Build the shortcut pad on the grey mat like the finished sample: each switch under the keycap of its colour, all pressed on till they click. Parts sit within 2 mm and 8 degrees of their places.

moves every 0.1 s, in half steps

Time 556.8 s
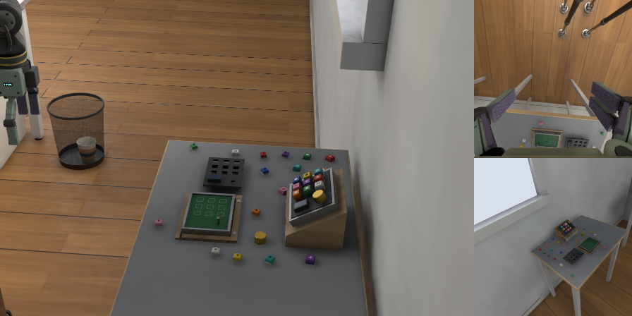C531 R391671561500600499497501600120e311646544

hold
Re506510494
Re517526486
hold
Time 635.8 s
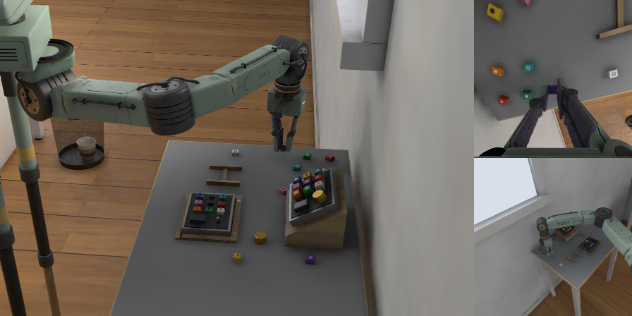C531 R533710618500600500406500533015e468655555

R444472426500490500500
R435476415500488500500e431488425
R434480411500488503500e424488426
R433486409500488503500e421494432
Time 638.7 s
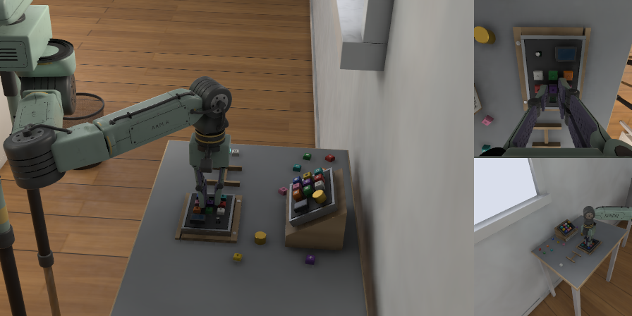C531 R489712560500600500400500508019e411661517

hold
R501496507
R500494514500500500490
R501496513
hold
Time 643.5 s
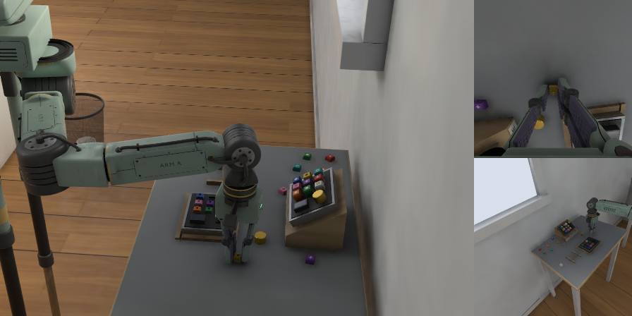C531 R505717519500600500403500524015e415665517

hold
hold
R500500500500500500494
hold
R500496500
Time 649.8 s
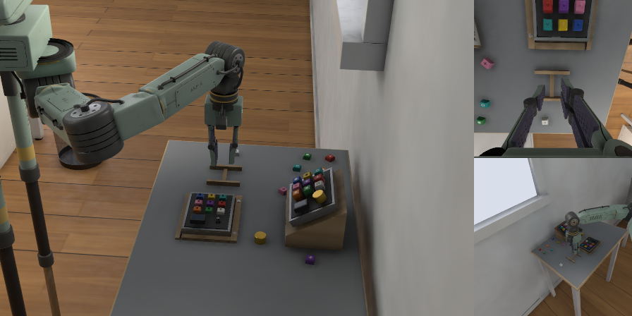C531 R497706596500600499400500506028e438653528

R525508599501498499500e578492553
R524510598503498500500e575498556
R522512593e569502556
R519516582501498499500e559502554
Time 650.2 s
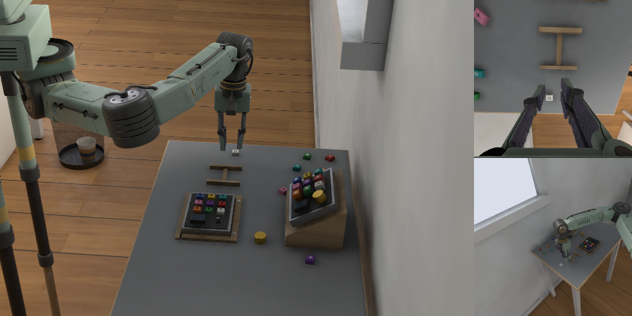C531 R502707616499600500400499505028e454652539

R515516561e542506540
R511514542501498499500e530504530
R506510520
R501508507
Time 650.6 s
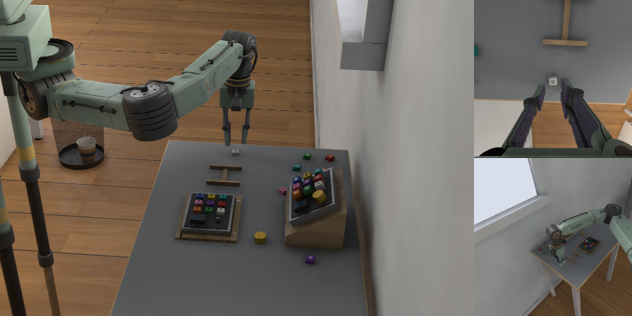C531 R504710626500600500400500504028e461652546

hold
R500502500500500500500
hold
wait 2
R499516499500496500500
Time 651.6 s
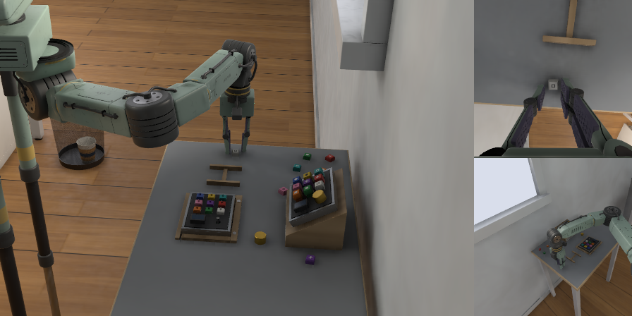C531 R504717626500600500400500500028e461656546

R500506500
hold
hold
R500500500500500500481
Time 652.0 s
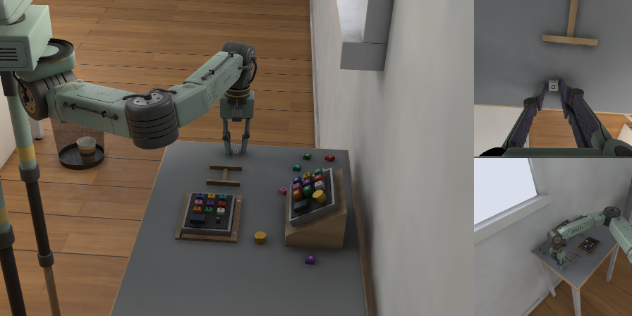C531 R504717626500600500400500500028e462657546

hold
hold
hold
hold
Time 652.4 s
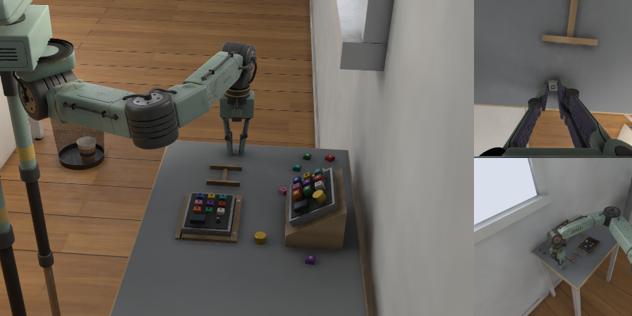C531 R504717626500600500400500500017e462657546

hold
hold
hold
R500496500
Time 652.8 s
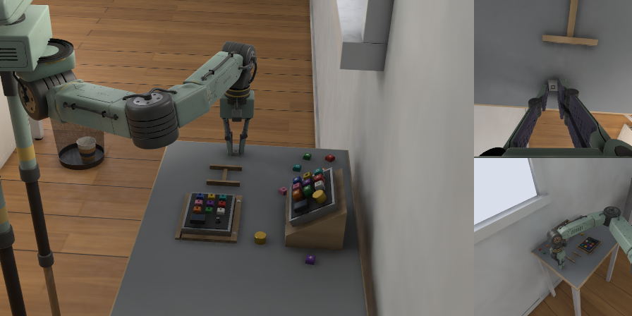C531 R504717626500600500400500500017e462657546

R500482500
R499466496
R497462480e483476489
R496466459500502500500
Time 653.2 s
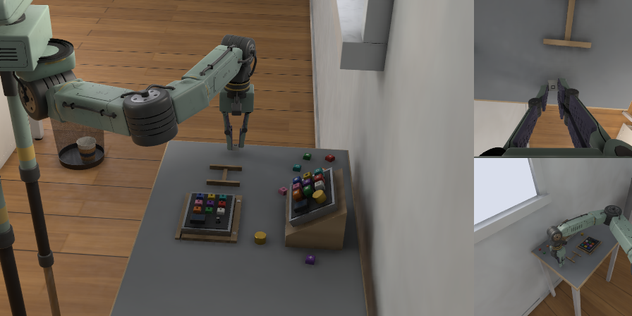C531 R504712624500600500400500500017e460654545

R495470435
R491470417500502500500
R488474402500502500500e432494446
R488478397499504501500e427494446
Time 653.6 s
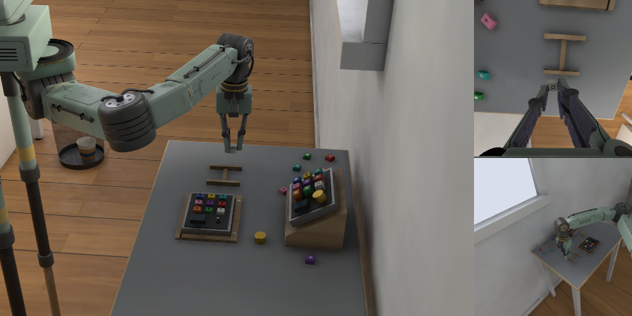C531 R502706608501600500400501502017e449652535

R488484397e428502450
R488488397499504501500e428504456
R488492397e425504459
R488494394500502500500e428508464
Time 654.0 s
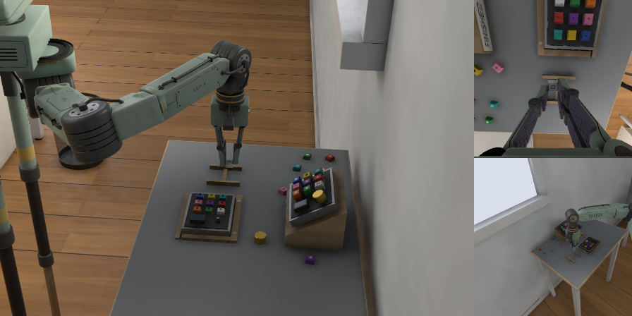C531 R499703587500600500400500504017e434653525

R486498392500502500500e429512469
R488502394499504501500e432514471
R488504402e442512478
R489506409e449512483
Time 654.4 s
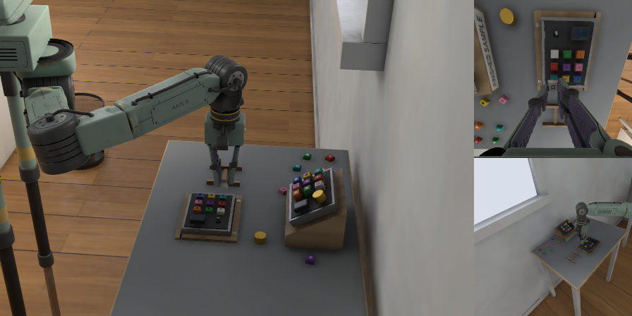C531 R497703566500600501400500506017e420656520

R493510431499502499500e459512487
R496510453e476510493
R497508477e489504497
R499506493
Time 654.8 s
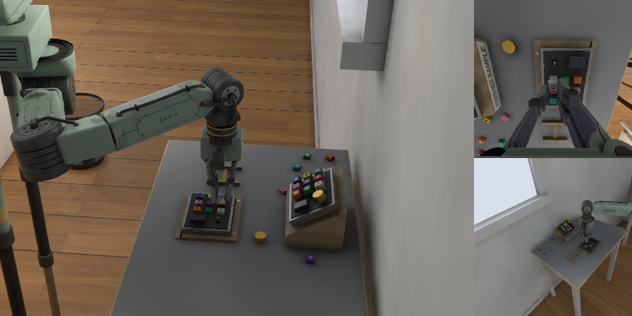C531 R496705555500600500400500507017e414658518

R500504500
hold
hold
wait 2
R500510500
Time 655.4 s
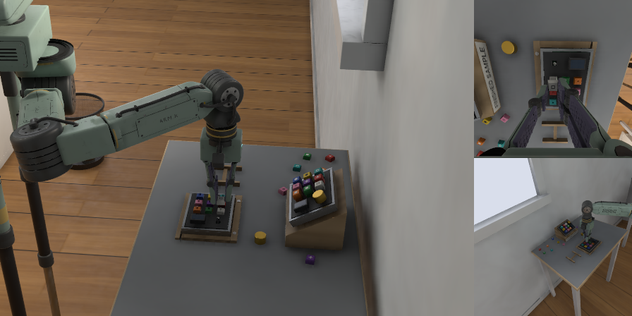C531 R496705555500600500400500507017e414658518

R500520500500502500500
R500522500
R500514500
R500510500
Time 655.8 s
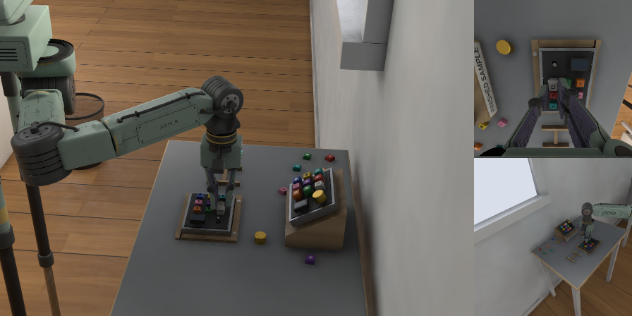C531 R496709555500600500400500508017e414660517

R500510500
R500514500
R500514500
R500508500
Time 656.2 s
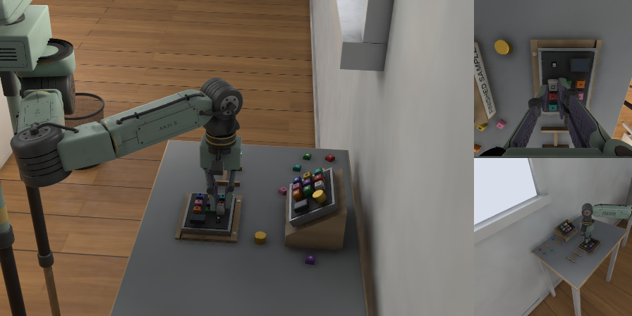C531 R495710555501600499400501508017e414661517

R500502500501500501510
R500500500501500501506
hold
hold
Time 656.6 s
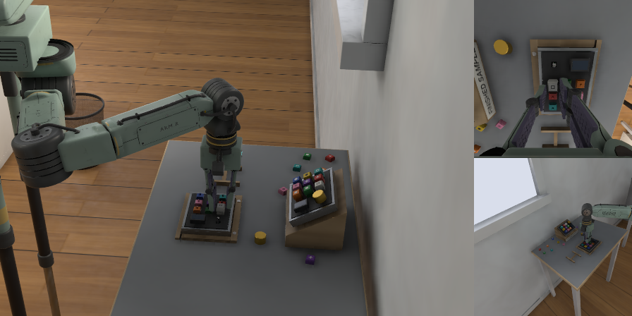C531 R495710555500600500400500508023e414661517

hold
hold
R500486500
R503476503e503482503
R518478516500504500500e521480507
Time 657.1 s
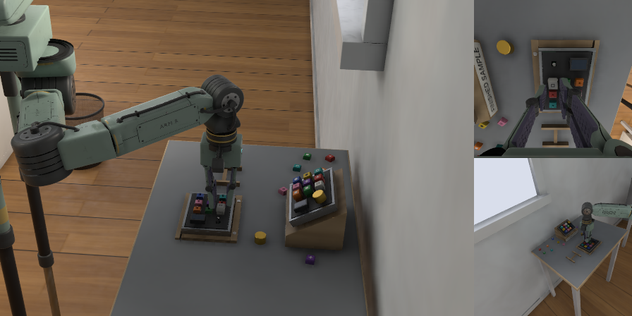C531 R496708555500600500400500508023e414659518

R535488533500510500505e544484513
R556496551500516500500e569488522
R568500563500520500500e583490530
R575504570500522500500e592490539
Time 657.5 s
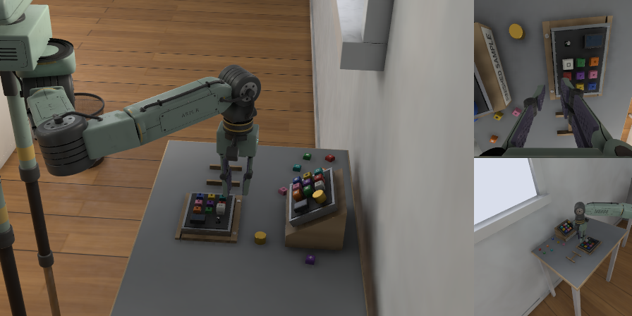C531 R506706564500600500402500518028e427657522

R577508573500522500500e590494543
R577510573499522499500e586496547
R579512574499522499500e586502553
R579514574500524497500e582502557
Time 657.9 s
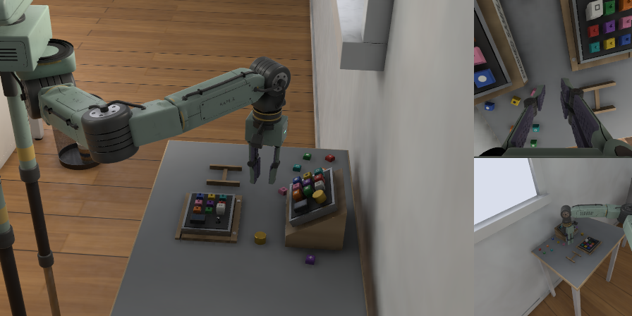C531 R522708579499600500406499533028e446656532

R579516571501524499500e577504561
R579516571501524499500e575504567
R577514573499522499500
R579512574499522499500
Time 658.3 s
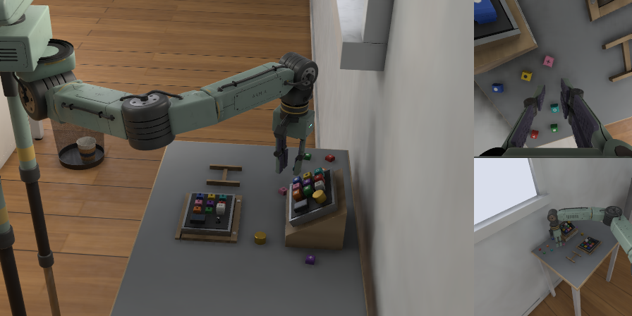C531 R538711594499600500413499549028e462656546

R579512574500522497500
R580510573500524497500
R577508570500522497500e557504598
R573502568500522497500e552500603
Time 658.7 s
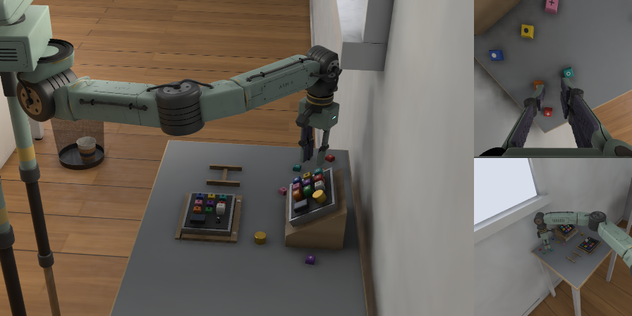C531 R554713609499600500422499562028e476659566

R568498563500520497500e540500603
R553498548500514497500
R537498531499510499500
R520500514
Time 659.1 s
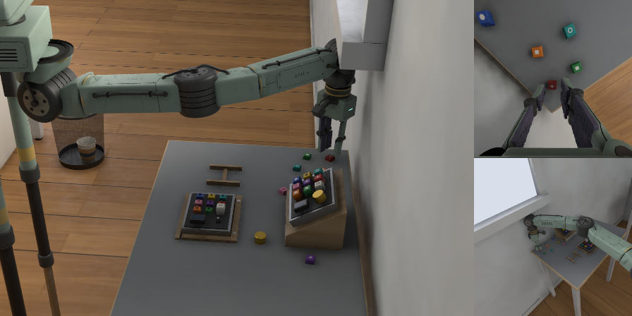C531 R565712620499600500429499570028e482659585

R507502504
R501504499
hold
R500500500
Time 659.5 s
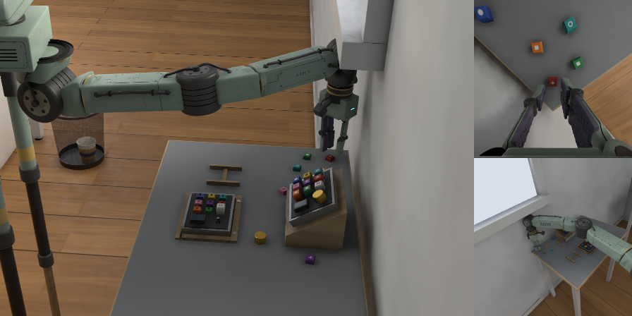C531 R566713621500600500430500571028e483659586

hold
hold
R499510499
R499520499
R500522497
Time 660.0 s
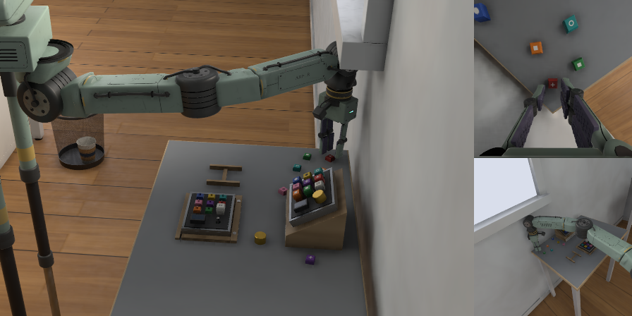C531 R566715620500600500430500571028e483660586

R501518499
R500510500
R500506500
hold
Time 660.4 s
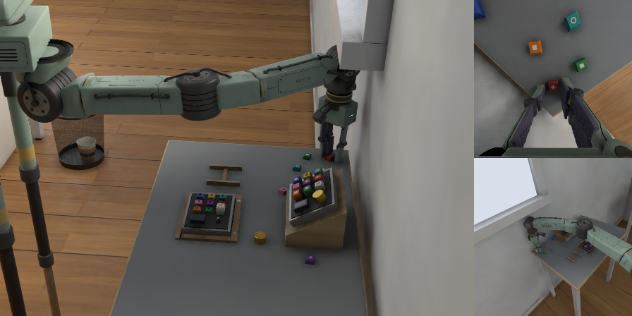C531 R566717620500600500430500571028e483662585

R500500500501498499481
hold
R500500500500500500500
hold
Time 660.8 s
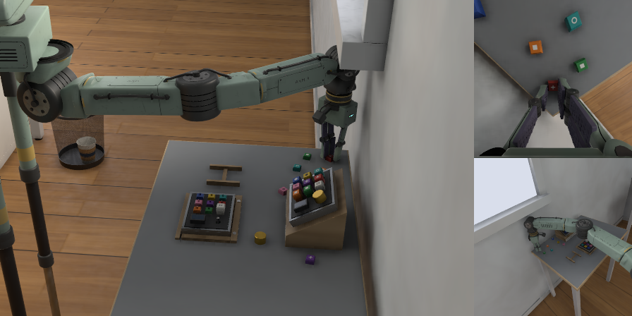C531 R566717620500600500429500571017e483662585

hold
hold
hold
hold
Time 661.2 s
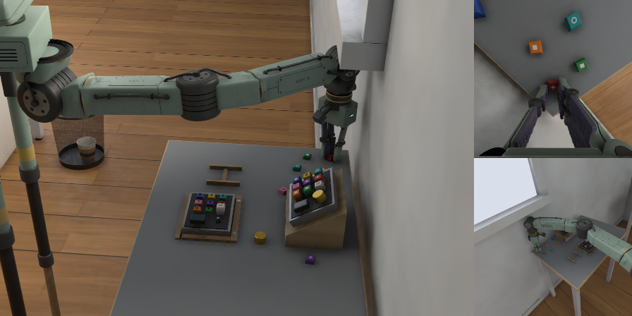C531 R566717620500600500429500571017e483662585

R500498500
R500484500
R497470497
R479474484500494500500
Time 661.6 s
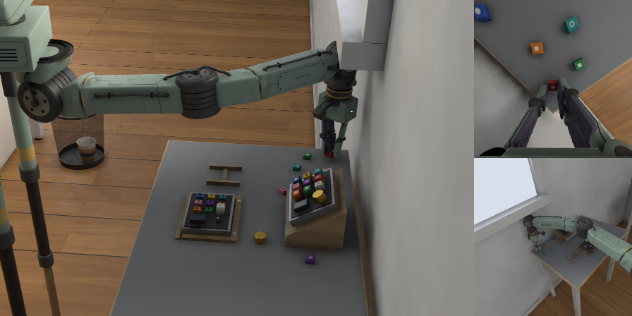C531 R565713620500600500429500571017e483660585

R461492466500488500500
R439502445500482500500e465492397
R424498435501478501500e451488385
R414492427501474501500e440484385
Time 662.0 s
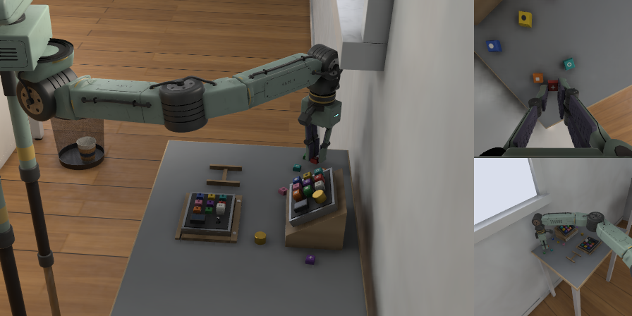C531 R552713609501600500420501560017e476658566

R411488425501474501500
R413488426500474503500
R411486425500474503500
R411484427500474503500e424492420
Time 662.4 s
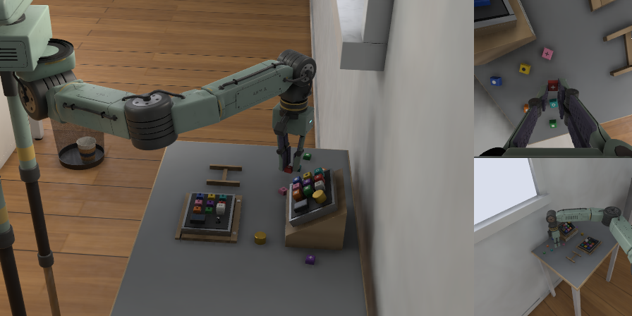C531 R534710594501600500411501545017e461657545

R413484426500474503500e418488426
R413484426500472503500e415492432
R413484426500472503500e411500436
R411484425500474503500e404498440
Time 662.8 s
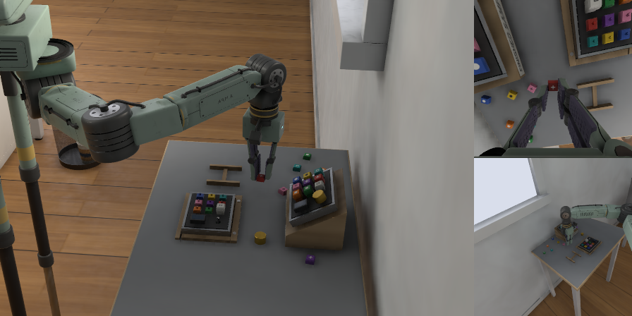C531 R517707579501600500404501527017e443655530

R413486426500474503500
R416488429500474503500
R421492432501476501500
R438496446501484501500e425506473
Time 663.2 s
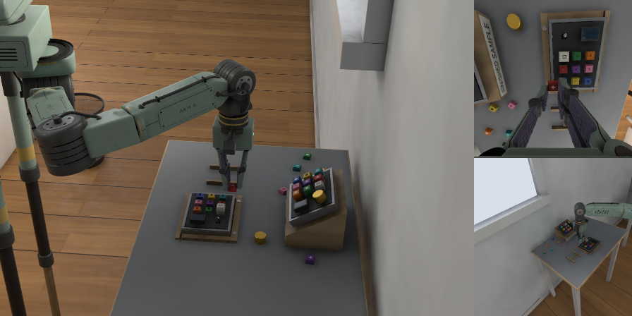C531 R500705565501600500401501510017e424657521

R456500462500490503500
R479504482499496501500
R493506493
hold
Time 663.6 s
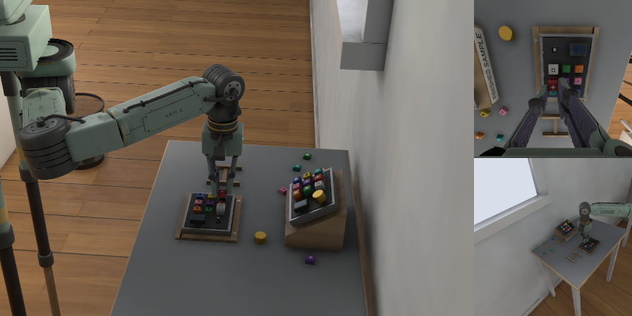C531 R496705561500600500400500508017e417657519

hold
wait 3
R500512500
R499520501500502500500
R499522501
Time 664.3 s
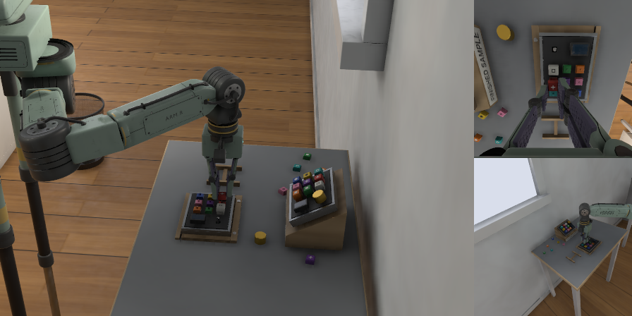C531 R496707561500600500400500508017e417658518

R500514500
R499510499
R500510500
R500512500
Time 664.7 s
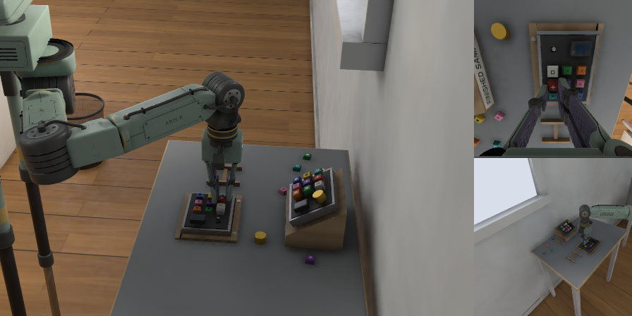C531 R496710561500600500400500509017e417660518

R500514500
R500508500
R500500500501500501510
R500500500501500501506
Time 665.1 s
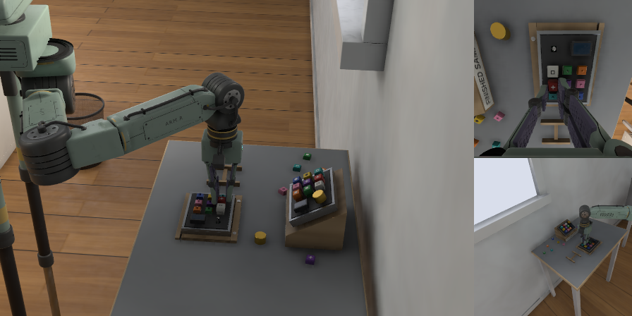C531 R496710561500600500400500508017e417660518

hold
R500498500
hold
hold
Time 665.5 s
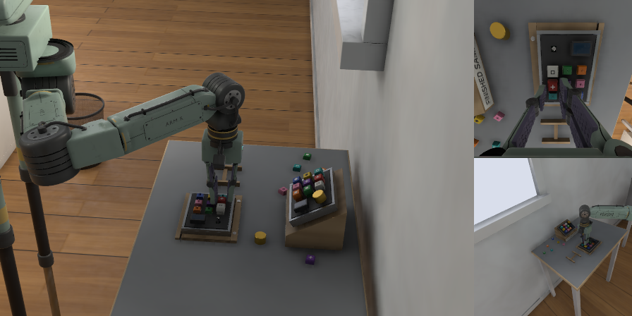C531 R496710561500600500400500508023e417660518

hold
R500488500
R503476503e504480504
R517474517500504500500
R535484536500506500505
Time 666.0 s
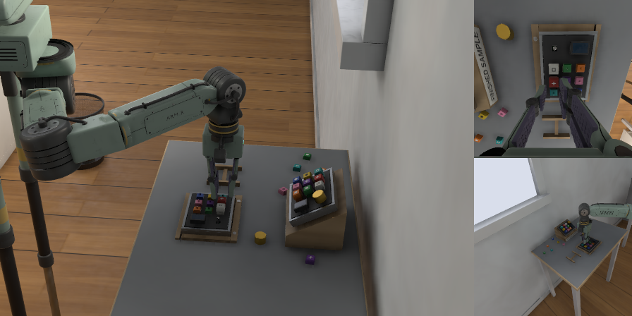C531 R497706563500600500400500509023e419657519

R556492557500508500500
R569496570500510500500
R576498577500510500500e592484544
R580500581500512500500
